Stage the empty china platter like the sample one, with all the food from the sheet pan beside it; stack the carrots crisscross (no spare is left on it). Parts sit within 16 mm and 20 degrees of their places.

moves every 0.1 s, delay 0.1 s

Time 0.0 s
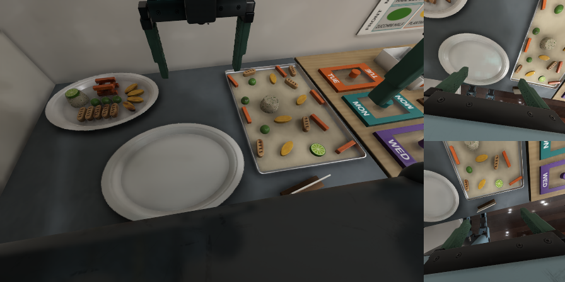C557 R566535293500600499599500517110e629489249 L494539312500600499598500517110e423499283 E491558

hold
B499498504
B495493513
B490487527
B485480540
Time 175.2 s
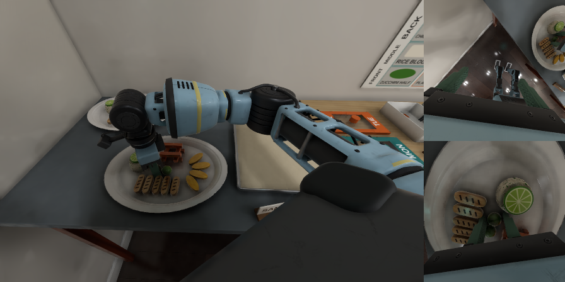C545 R455602320500600500455500589036e532552331 L411527249501600499584500554110e375509191 E468545

R500480500
R500473500499500499500
R502472501
R512476510500504500500
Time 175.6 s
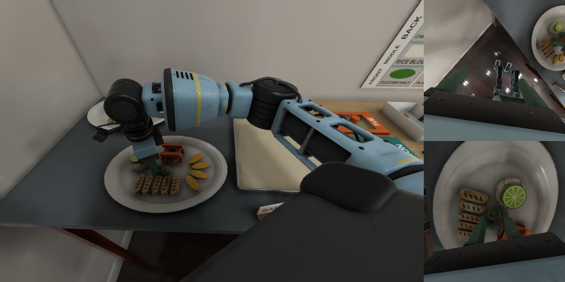C545 R455595320500600500455500589036e531548331 L411527249501600499584500554110e375509191 E468545

R523483519500508500500
R533490527500511500500
R537495530500512500500
R539498532500513500500e539498506
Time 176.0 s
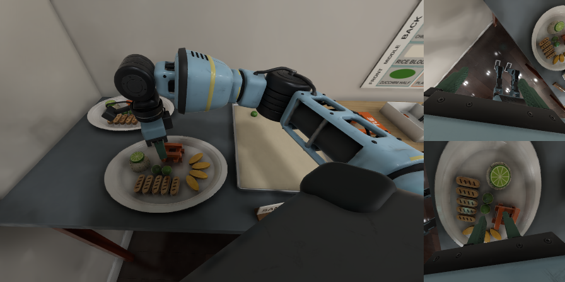C545 R464587328500600500464500593036e540544334 L411527249501600499584500554110e375509191 E468545

R539500532500513500500e538498504
R539500532500513500500e536497503
R539501531500513499500
R539499531500513499500
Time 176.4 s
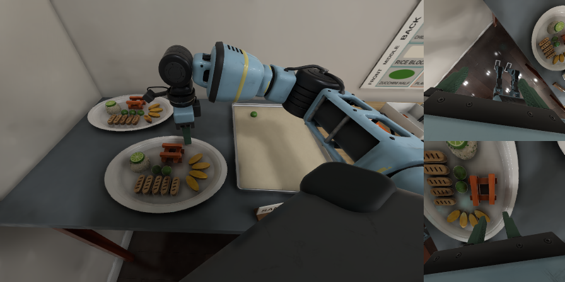C545 R481587342500600500483500599036e557544336 L411528249501600499584500554110e375509191 E468545

R539499532500513500500
R539501532500513500500
R539501532500513500500
R539500532500513500500e526497495
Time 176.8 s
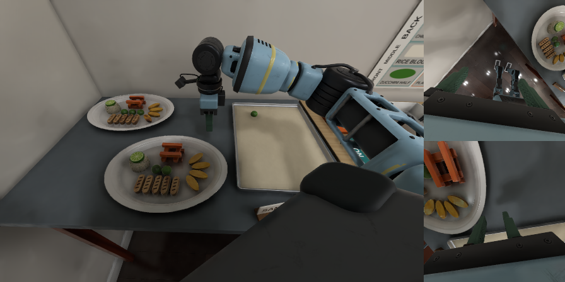C545 R498586356500600499503501600036e571544335 L411527249501600499584500554110e375509191 E468545

R539499531501513500500e523495495
R538499531501513499500
R538500531500513499500
R538501531500513500500
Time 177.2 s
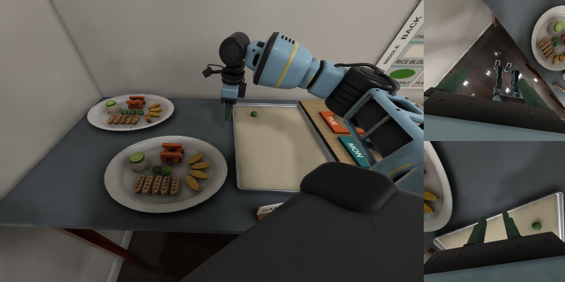C545 R515586370500600500523500597036e581543333 L411528249501600499584500554110e375509191 E468545

R539501532500513500500
R539503531500513500500
R537505530501513500500
R532509526501512500500e504499499
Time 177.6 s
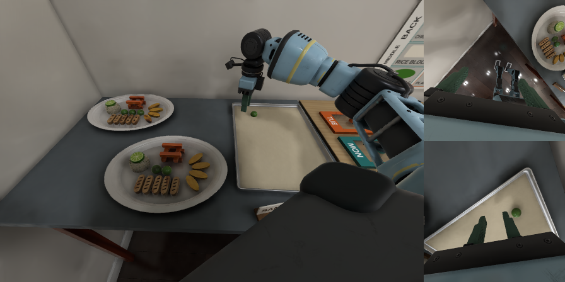C545 R532587384500600499542501591036e586544331 L411528249501600499584500554110e375509191 E468545

R525512520500509500500e502499499
R513508511500505499500
R503503503
hold
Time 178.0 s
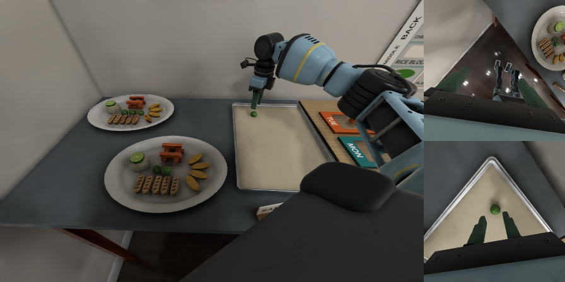C545 R542591393500600499554500584036e587544331 L411528249501600499584500554110e375509191 E468545

hold
R501511501501500501500
R501521502
R500523501
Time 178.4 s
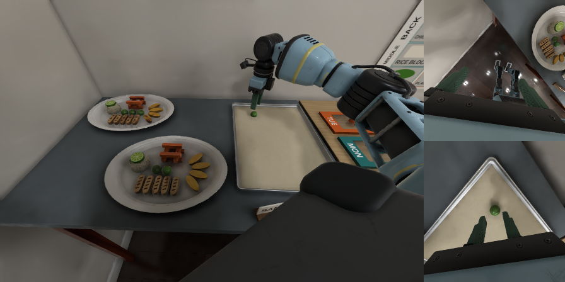C545 R542593393500600500554500584036e587545331 L411528250501600499584500554110e375509191 E468545

R499518500
R500513500
R500508500
R500504500
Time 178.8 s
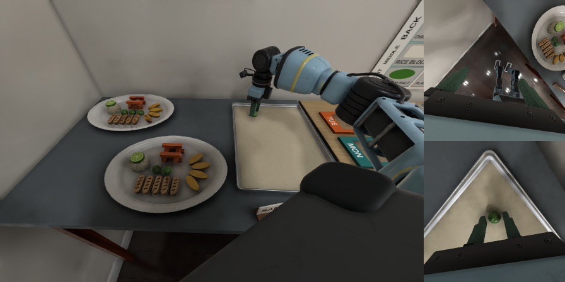C545 R542601393500600500554500584036e588548331 L411528249501600499584500554110e375509191 E468545

hold
hold
R500500500500500500497
R500500500500500500496
hold
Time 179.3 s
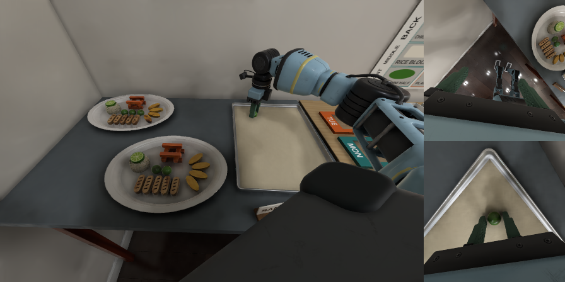C545 R542602393500600500554500584036e588548331 L411528250501600499584500554110e375509191 E468545

R500500500500500500497
hold
R500500500500500500497
hold
hold
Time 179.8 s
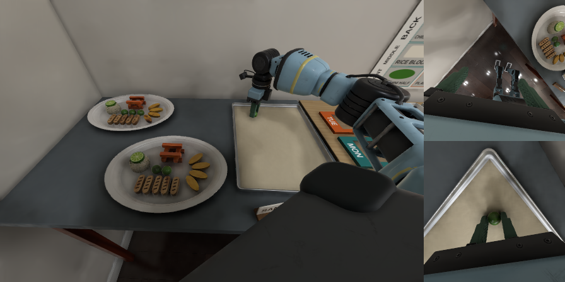C545 R542602394500600500554500584028e588548331 L411528250501600499584500554110e375509191 E468545

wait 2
R500492500
R499483499
R494474494500501500500
R488470487500502500500
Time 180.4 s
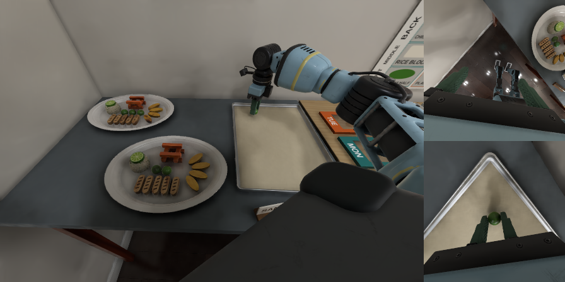C545 R542597393500600500554500584028e588547331 L411528249501600499584500554110e375509191 E468545

R478475477500503500500
R470483469500504500500e503493499
R466491465500504500500
R465496463499504500500
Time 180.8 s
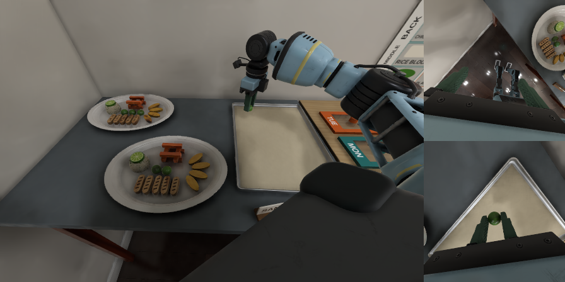C545 R531587382500600501558499581028e589543330 L411528249501600499584500554110e375509191 E468545

R464499463499504500500
R464500463500504500500
R464500463500503500500
R464500464499503501500e484499505
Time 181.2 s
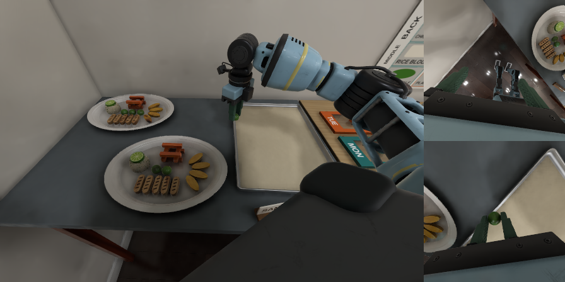C545 R516586365500600501563499578028e586544332 L411527249501600499584500554110e375509191 E468545

R464500464499504501500
R464500463500504500500
R464501463500503500500
R464500463499503500500
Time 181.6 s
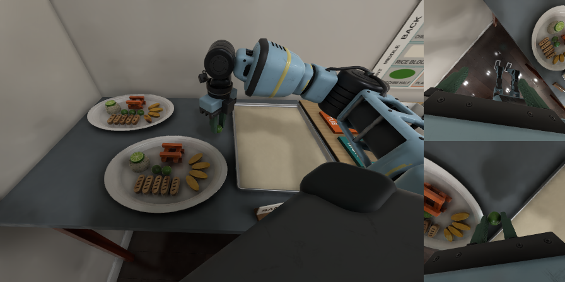C545 R500587349500600501567499574028e577545334 L411528249501600499584500554110e375509191 E468545

R465500463499504500500e470500504
R465501464500504500500e468499503
R464501464500504501500e465500502
R465503464499503500500e463502500
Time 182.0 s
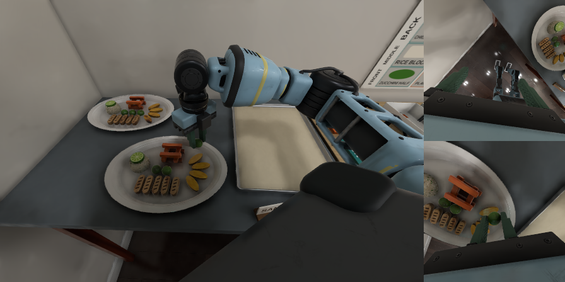C545 R485587333500600501571499570028e563545336 L411528250501600499584500554110e375509191 E468545

R470505469499503500500e468503499
R477507476500503501500
R488505487
R496500496
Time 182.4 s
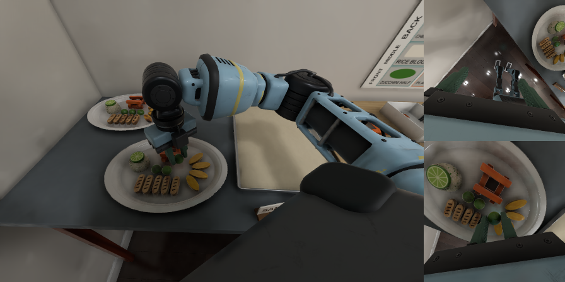C545 R474589320500600500574500567028e549546335 L411527249501600499584500554110e376509191 E468545

hold
hold
R501512500
R502523500499500499500
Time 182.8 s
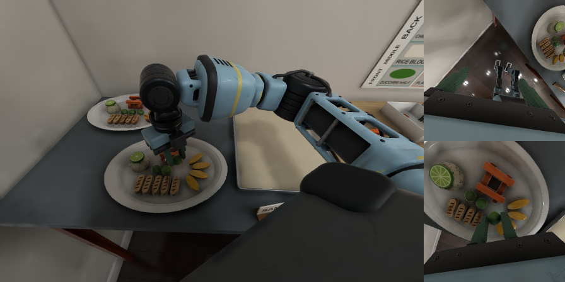C545 R473589320499600500574500567028e548546335 L411527249501600499584500554110e375509191 E468545

R502526500
R501521501
R500516500
R500511500
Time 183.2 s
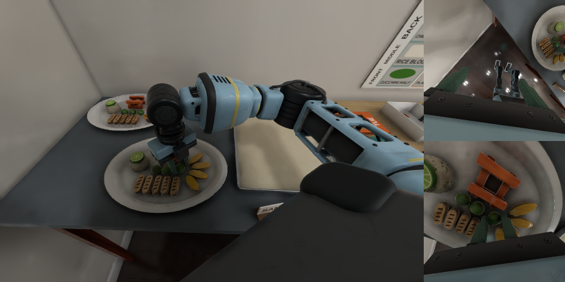C545 R474600320500600499574500567028e549552335 L411527249501600499584500554110e375509191 E468545

R500507500
R500503500500500500505
hold
hold
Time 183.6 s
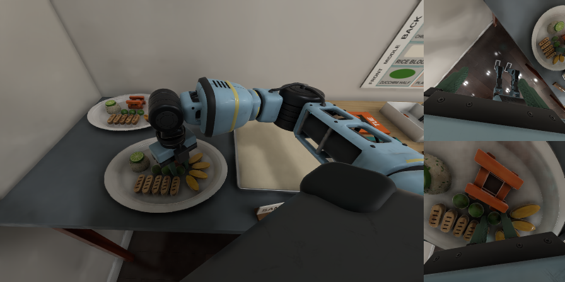C545 R474602320500600500574500567034e549553335 L411527249501600499584500554110e375509191 E468545

hold
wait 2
R500491500501500500500
R500481500
R500474500
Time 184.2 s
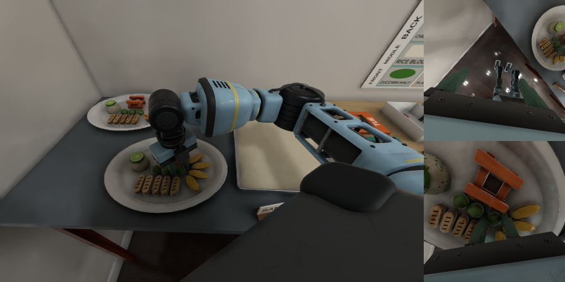C545 R474601320500600500574500567033e549553335 L411527249501600499584500554110e375509191 E468545

R501471500500500500540e501483502
R505467500500500500540e503480502
R511464501500500500540e509479502
R525466503500500500540e524473502
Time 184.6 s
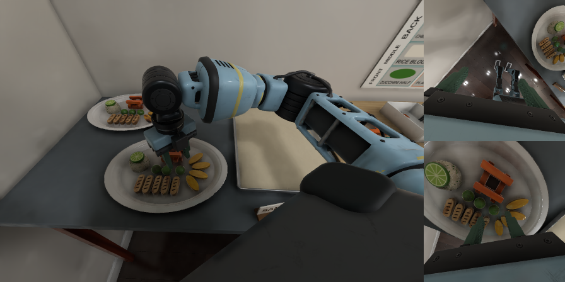C545 R475588320500600501574500567053e549545335 L411527249501600499584500554110e375509191 E468545

R540472505500500500540e540476501
R549483506500500500529e550490499
R553492507e552497495
R554498507
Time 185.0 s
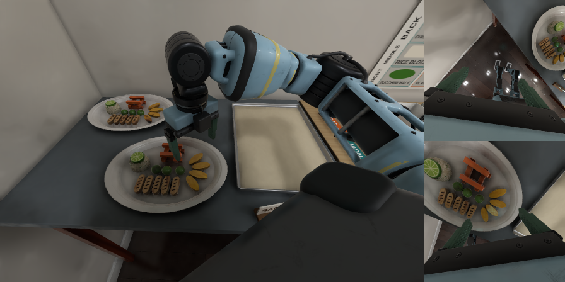C545 R490576322499600501574500567110e565537336 L411528249501600499584500554110e375509191 E468545

R554499507
R555501507
R555500508
R554501507
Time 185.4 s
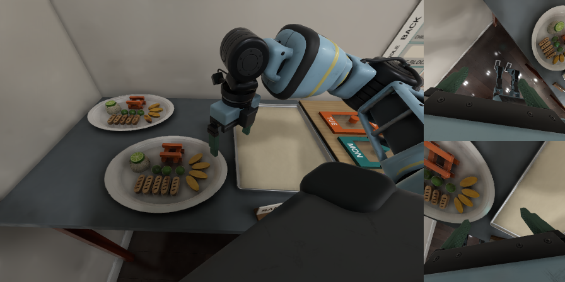C545 R514576325499600501574500567110e589539330 L411528250501600499584500554110e375510191 E468545

R553502506
R545503506
R535504505
R519503503
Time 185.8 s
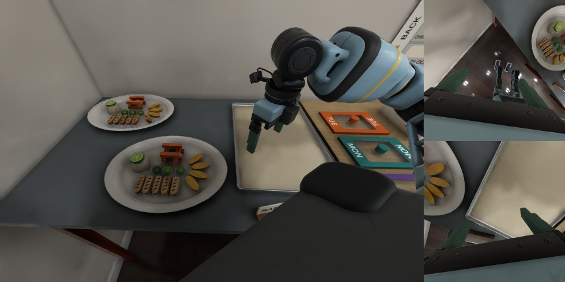C545 R536577328499600500574500567110e611540318 L411528250501600499584500554110e375510191 E468545

hold
hold
hold
R500500500
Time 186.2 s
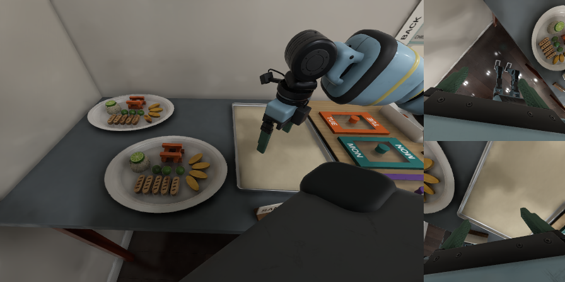C545 R541577329500600500574500567110e615540314 L411528250501600499584500554110e375510191 E468545

hold
hold
hold
hold
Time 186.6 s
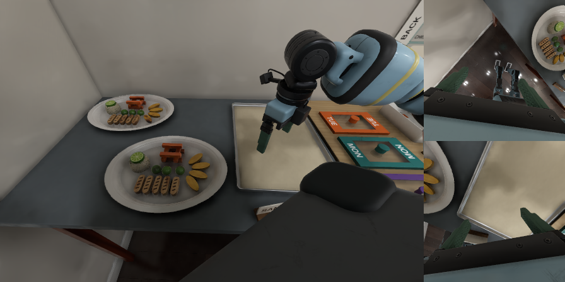C545 R541577329500600500574500567110e615540314 L411528250501600499584500554110e375510191 E468545

hold
hold
hold
hold
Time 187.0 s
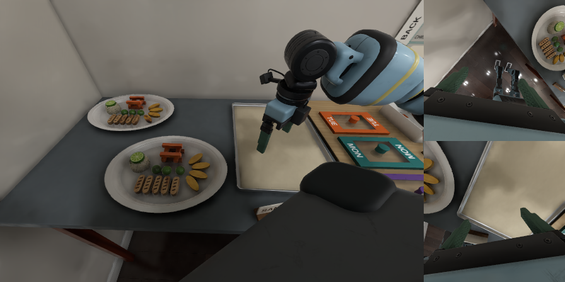C545 R541577329500600500574500567110e615540314 L411528250501600499584500554110e375509191 E468545

done
